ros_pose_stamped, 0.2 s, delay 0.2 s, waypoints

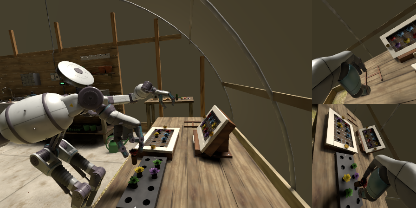R 730 -424 167, 23 -24 -94, 71 70 0, 24, tips 21 28 153, 22 89 154, 9 55 86. L 774 332 197, 34 6 -94, -93 -16 -34, 50, tips 21 -23 154, 33 -93 154, 9 -93 154. Base. Camera 950 -925 445, -22 96 -18, 98 21 -6
right_pose: {position: {x: 0.7300, y: -0.4237, z: 0.1673}, orientation: {x: 0.381, y: 0.909, z: -0.066, w: 0.154}}
right_gripper: {position: 0.0239}
right_thumb: {thumb_x: 0.0214, thumb_y: 0.0275, thumb_z: 0.1527}
right_index: {index_x: 0.0220, index_y: 0.0891, index_z: 0.1545}
right_middle: {middle_x: 0.0090, middle_y: 0.0545, middle_z: 0.0861}
left_pose: {position: {x: 0.7745, y: 0.3321, z: 0.1970}, orientation: {x: -0.754, y: 0.634, z: -0.112, w: 0.131}}
left_gripper: {position: 0.0501}
left_thumb: {thumb_x: 0.0209, thumb_y: -0.0228, thumb_z: 0.1535}
left_index: {index_x: 0.0334, index_y: -0.0934, index_z: 0.1544}
left_middle: {middle_x: 0.0091, middle_y: -0.0931, middle_z: 0.1545}
base: {forward: 0.0000, left: 0.0000, turn_left: 0.000}

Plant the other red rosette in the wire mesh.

right_pose: {position: {x: 0.7278, y: -0.2710, z: 0.1631}, orientation: {x: 0.376, y: 0.911, z: -0.065, w: 0.157}}
right_gripper: {position: 0.0201}
right_thumb: {thumb_x: 0.0214, thumb_y: 0.0301, thumb_z: 0.1523}
right_index: {index_x: 0.0226, index_y: 0.0875, index_z: 0.1549}
right_middle: {middle_x: 0.0090, middle_y: 0.0545, middle_z: 0.0860}
left_pose: {position: {x: 0.7742, y: 0.3318, z: 0.1968}, orientation: {x: -0.751, y: 0.638, z: -0.113, w: 0.131}}
left_gripper: {position: 0.0503}
left_thumb: {thumb_x: 0.0211, thumb_y: -0.0226, thumb_z: 0.1536}
left_index: {index_x: 0.0333, index_y: -0.0935, index_z: 0.1543}
left_middle: {middle_x: 0.0090, middle_y: -0.0937, middle_z: 0.1544}
base: {forward: -0.0002, left: -0.0005, turn_left: 0.000}
